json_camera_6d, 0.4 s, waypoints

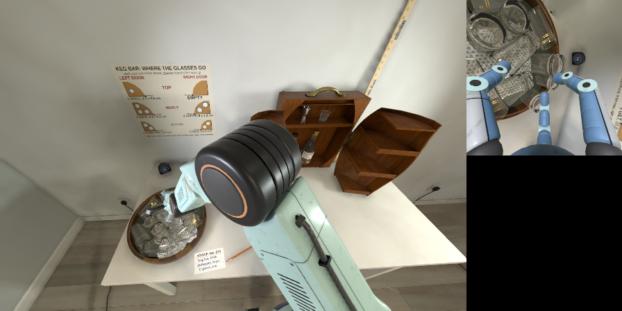R -269 200 688, -48 23 85, 15 -93 34, 61, tips 0 -66 147, 21 12 147, -21 12 146. Base. Head -3 43. Camera 784, 0 -73 -68
{"arm": {"position": [-0.269, 0.200, 0.688], "rotation": [-0.863, -0.292, -0.412, 0.152, -0.928, 0.340], "gripper": 0.061, "thumb": [0.000, -0.066, 0.147], "index": [0.021, 0.012, 0.147], "middle": [-0.021, 0.012, 0.146]}, "base": [0.000, 0.000, 0.000], "head": [-0.050, 0.749]}

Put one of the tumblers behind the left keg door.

{"arm": {"position": [-0.270, 0.180, 0.699], "rotation": [-0.631, -0.721, -0.286, 0.622, -0.690, 0.370], "gripper": 0.061, "thumb": [0.000, -0.067, 0.147], "index": [0.021, 0.012, 0.147], "middle": [-0.021, 0.012, 0.147]}, "base": [0.000, 0.000, 0.000], "head": [-0.050, 0.749]}
